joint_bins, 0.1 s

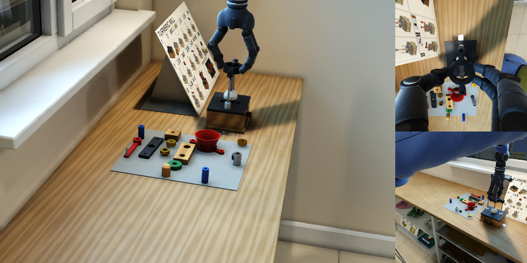R joints 116 41 -123 105 -71 14 -32, 764 -278 194, 0 -1 -100, -100 -6 0, 49, tips 0 -36 176, 15 35 178, -15 36 178. Torso joints 641. Base. Camera 261 1483 814, 29 -86 -42, -94 -35 6

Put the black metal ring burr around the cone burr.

127 128 128 128 129 127 128 56 128 128 128 128 128 128 128 128 128 128 128 128 128
